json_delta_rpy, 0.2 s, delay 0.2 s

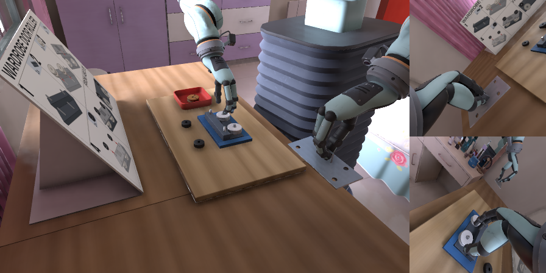R 451 71 67, 0 0 -100, 20 98 0, 44, tips 12 11 105, 20 68 105, 5 68 105. L 484 376 128, 10 -2 -99, -97 22 -11, 0, tips 13 -34 103, 20 -43 105, 5 -43 105. Base. Camera 838 569 392, -46 -69 -55, -83 56 0

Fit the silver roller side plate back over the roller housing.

{"right": {"position": {"x": -8.7, "y": -21.7, "z": 10.5}, "rotation": {"roll": 0.0, "pitch": -0.1, "yaw": -5.9}}, "left": {"position": {"x": -2.6, "y": -43.1, "z": -3.4}, "rotation": {"roll": 0.2, "pitch": -0.5, "yaw": 0.0}}}
